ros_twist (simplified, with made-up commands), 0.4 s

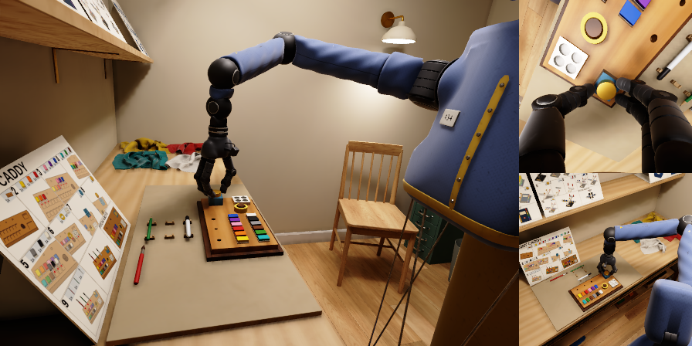R 735 -280 887, -1 0 -100, 77 63 0, 34, tips 0 -30 177, 15 27 178, -15 28 178. Base. Camera 740 645 1237, -15 -94 -30, -99 13 8

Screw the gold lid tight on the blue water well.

twist: {linear: {x: 0.003, y: -0.006, z: 0.000}, angular: {x: 0.00, y: 0.00, z: 0.00}}
gripper: {position: 0.012}
thumb: {thumb_x: 0.000, thumb_y: 0.020, thumb_z: -0.002}
index: {index_x: 0.000, index_y: -0.003, index_z: -0.002}
middle: {middle_x: 0.000, middle_y: -0.019, middle_z: 0.000}
cmd_vel: {linear: {x: 0.000, y: 0.000}, angular: {z: 0.000}}
